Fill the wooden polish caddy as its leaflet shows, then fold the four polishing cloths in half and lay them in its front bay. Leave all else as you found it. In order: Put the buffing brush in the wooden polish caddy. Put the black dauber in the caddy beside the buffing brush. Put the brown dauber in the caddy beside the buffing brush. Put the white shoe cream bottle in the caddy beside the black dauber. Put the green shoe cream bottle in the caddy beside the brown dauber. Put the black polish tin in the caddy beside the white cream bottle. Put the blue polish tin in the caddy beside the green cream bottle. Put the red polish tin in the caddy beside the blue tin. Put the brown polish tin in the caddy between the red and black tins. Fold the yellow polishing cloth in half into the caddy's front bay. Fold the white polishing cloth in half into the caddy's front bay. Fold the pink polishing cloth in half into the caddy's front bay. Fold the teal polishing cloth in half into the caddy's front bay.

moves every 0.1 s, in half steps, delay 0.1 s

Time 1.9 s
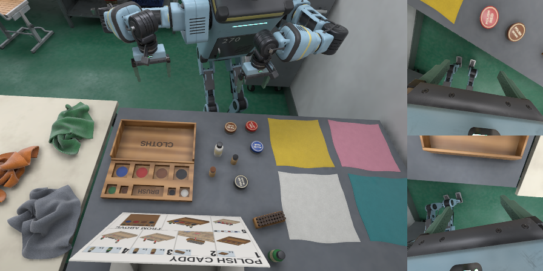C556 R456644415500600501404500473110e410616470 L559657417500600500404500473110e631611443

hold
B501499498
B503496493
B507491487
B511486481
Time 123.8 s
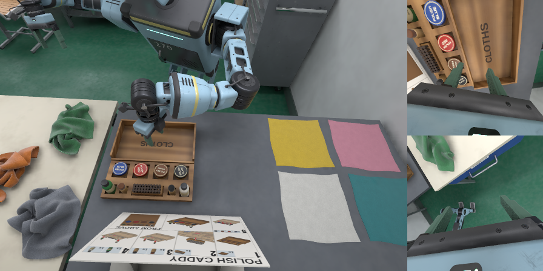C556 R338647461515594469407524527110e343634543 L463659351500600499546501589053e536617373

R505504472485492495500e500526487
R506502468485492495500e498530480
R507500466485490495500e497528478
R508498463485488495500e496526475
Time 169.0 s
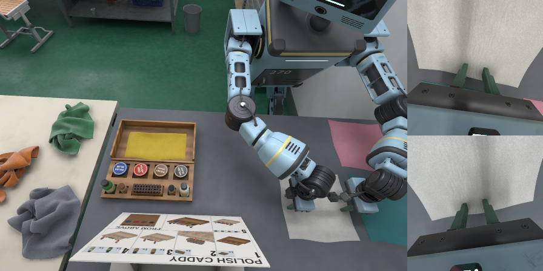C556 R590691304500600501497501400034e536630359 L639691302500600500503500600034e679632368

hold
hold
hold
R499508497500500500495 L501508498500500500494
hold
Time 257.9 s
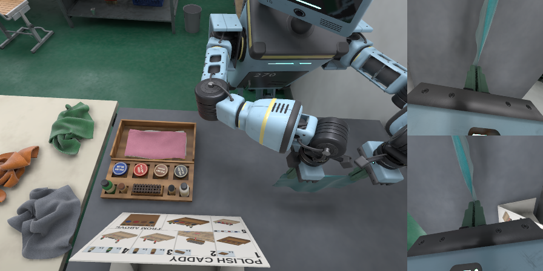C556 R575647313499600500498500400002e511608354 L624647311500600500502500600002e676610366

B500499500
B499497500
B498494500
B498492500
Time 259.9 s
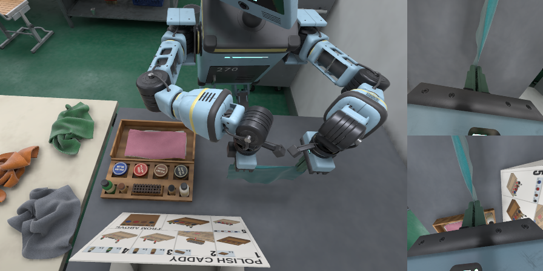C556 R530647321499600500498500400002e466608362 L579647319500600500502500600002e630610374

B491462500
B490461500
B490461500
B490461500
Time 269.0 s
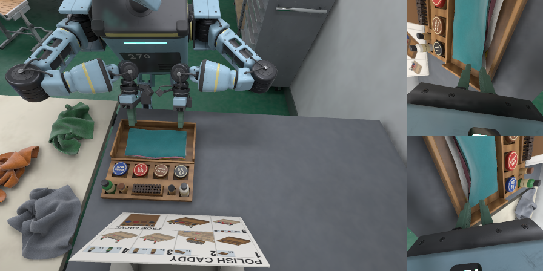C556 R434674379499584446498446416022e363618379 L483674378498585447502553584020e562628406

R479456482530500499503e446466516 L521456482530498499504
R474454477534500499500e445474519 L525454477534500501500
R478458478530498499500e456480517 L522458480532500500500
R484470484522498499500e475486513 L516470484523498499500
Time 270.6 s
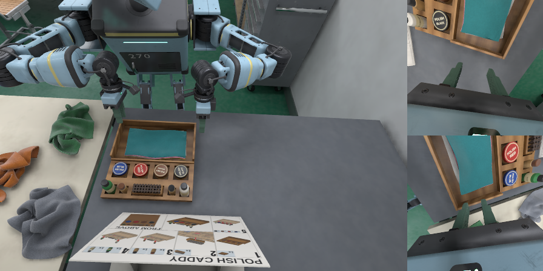C556 R427661374500597474498474403028e350610384 L510660366500598483499517598070e574619417

L592496470511496499513e523492531
L592496470511496499500e520490528
L592494470511496499513
L592494470509496499500
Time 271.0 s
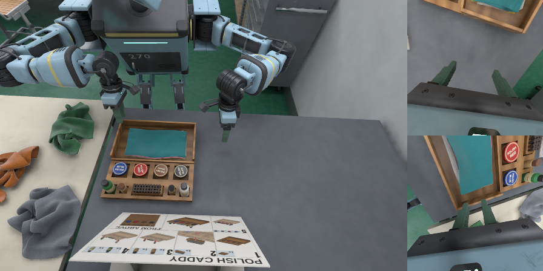C556 R427661374500597474498474403028e350610384 L530659359500600491496509600096e578618423

L592496470511496499511
L585494472510498501500
L578494476508498501503
L557496481505498497500
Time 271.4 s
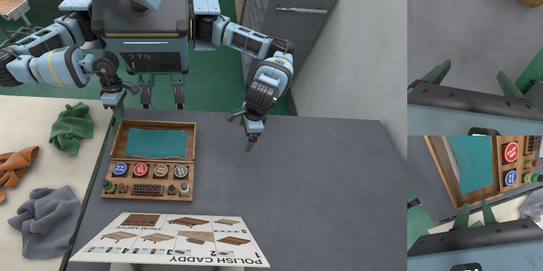C556 R427661374500597474498474403028e350610384 L549658353499600499494501600110e579618424

L534498488503498497500
L515500494
hold
hold
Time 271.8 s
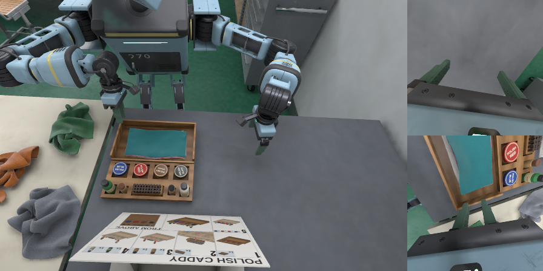C556 R427661374500597474498474403028e350610384 L554658351500600500493500600110e578617423

hold
R506504500
R513508498502500501493
R528514497504500501500
R540520494506500500487
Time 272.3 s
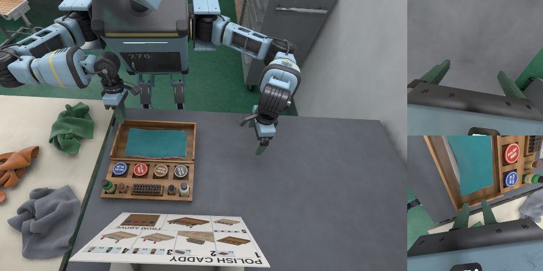C556 R429662374499597475498475403021e354611382 L554658351500600500493500600110e578617423

R548524495506500500500
R550526496506500500495
R550528496506500500500
R546530494506500500500
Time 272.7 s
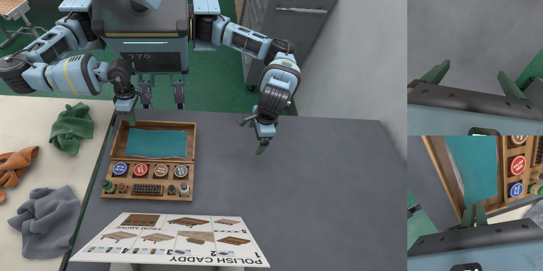C556 R440668372499598480498480402005e364615379 L554658351500600500493500600110e578617423

R535536497
R522542499501500498495
R510534501e509514499
R503520499500500500500
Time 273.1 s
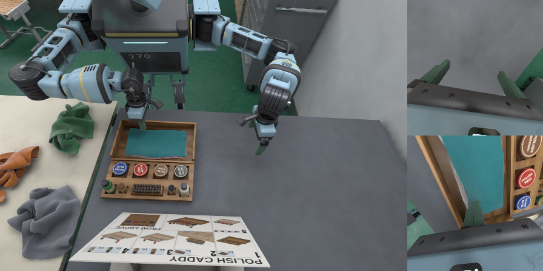C556 R447676372499598483498483402000e370620378 L554658351500600500493500600110e578617423

R500508500
hold
R500500500
hold
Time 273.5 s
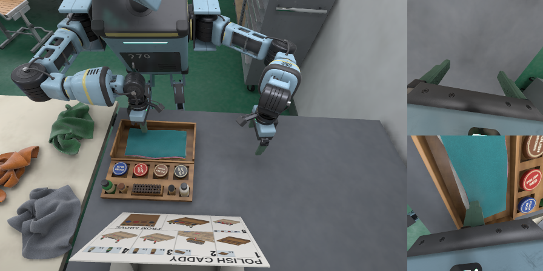C556 R447677372499598482498482402000e370620378 L554658351500600500493500600110e578617423

hold
R500502500
R499504502
R501506503
R501508503
R501508504
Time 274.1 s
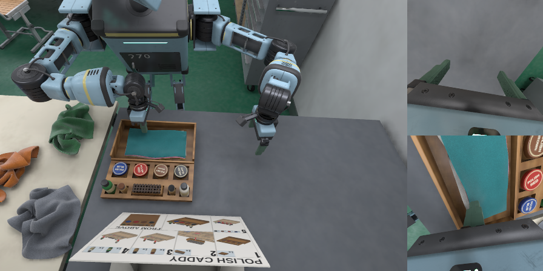C556 R447678372499598482498482402000e370621378 L554658351500600500493500600110e578617423

R499510504
R499510504
R501510504
R501510504
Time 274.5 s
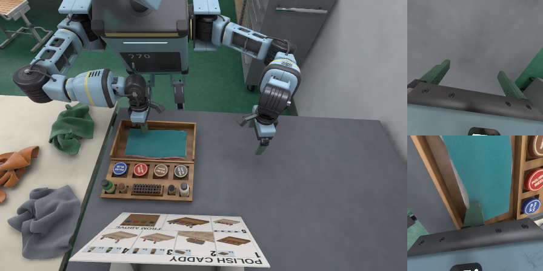C556 R447681373499598482498482402000e370622378 L554658351500600500493500600110e578617423

R501510504
R500508506
R499508508
R499508508
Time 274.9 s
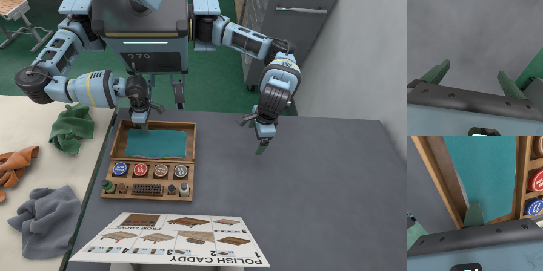C556 R447682374499598482498482402000e370623378 L554658351500600500493500600110e578617423

R501508509
R502506507
R500504506
R501504504
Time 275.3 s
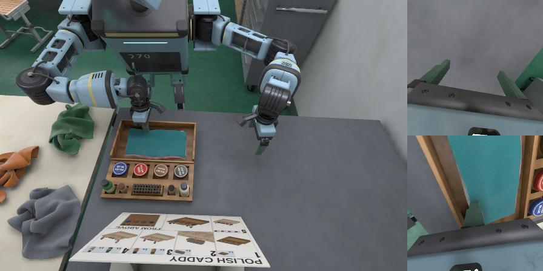C556 R447684376499598482498482402000e370624378 L554658351500600500493500600110e578617423

R499504502
R499502502
hold
hold
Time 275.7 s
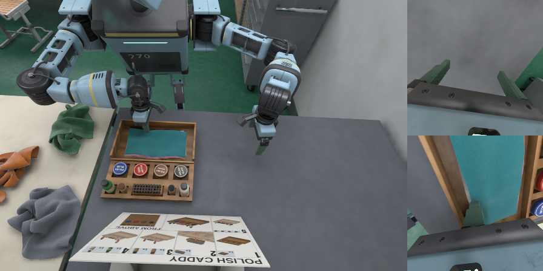C556 R447685377499598482498482402000e370624378 L554658351500600500493500600110e578617423

hold
R500488500
R500474500500500500510
R499454502500500500507
R496436501502500501520e492460499
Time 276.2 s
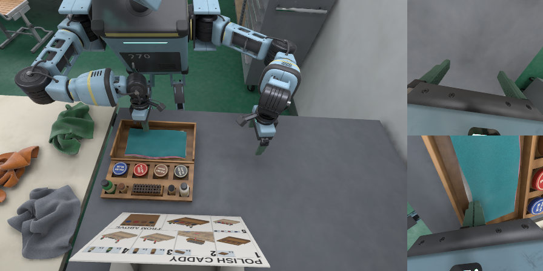C556 R447679377499598482498482402004e370621378 L554658351500600500493500600110e578617423

R485426499504500499500e482454502
R471424499504500499538
R454432497506500500500
R442444495508500501526
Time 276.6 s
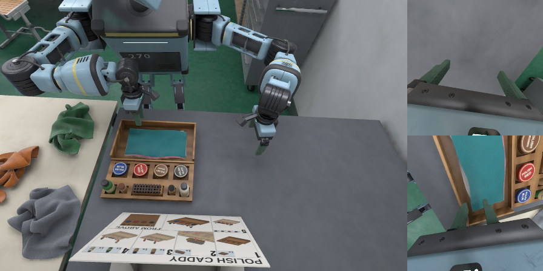C556 R441663377500599486498486401043e364613379 L554658351500600500493500600110e578617423

R430462495509500499500
R420480494508500501519
R415490495508500501500
R415492495508500501518e420498538
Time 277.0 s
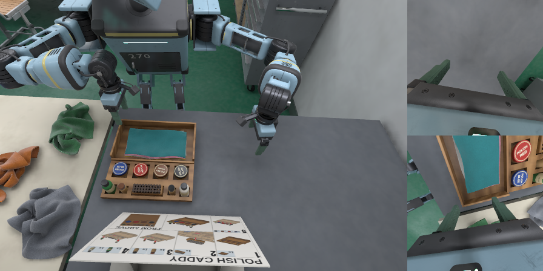C556 R424657375500600492498492400076e347612385 L554658351500600500493500600110e578617423

R415494495508500501500
R415494495508500501515
R420496494506500500500
R428494495506500502505
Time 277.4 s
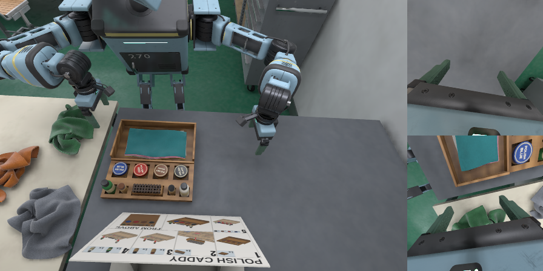C556 R406656374501600497499497400105e331613395 L554658351500600500493500600110e578617423

R448496497506500502500
R469498498
R486498497
hold
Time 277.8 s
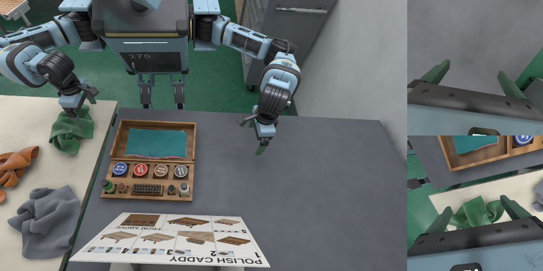C556 R398655374500600500499500400110e326613399 L554658351500600500493500600110e578617423

hold
hold
hold
hold
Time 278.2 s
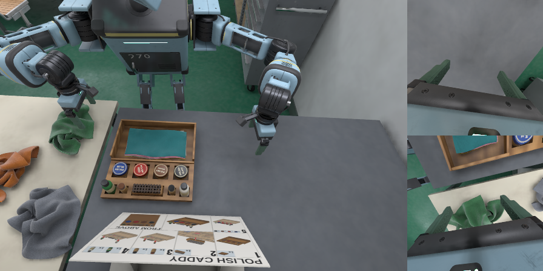C556 R398655374500600500499500400110e326613399 L554658351500600500493500600110e578617423

hold
hold
hold
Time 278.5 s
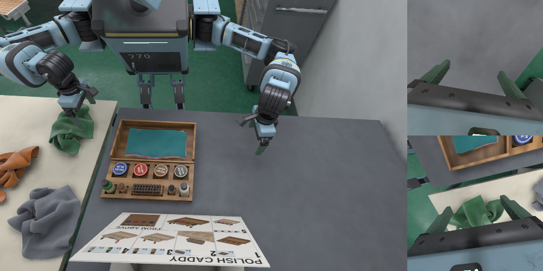C556 R398655374500600500499500400110e326613399 L554658351500600500493500600110e578617423

hold
hold
hold
hold
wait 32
done
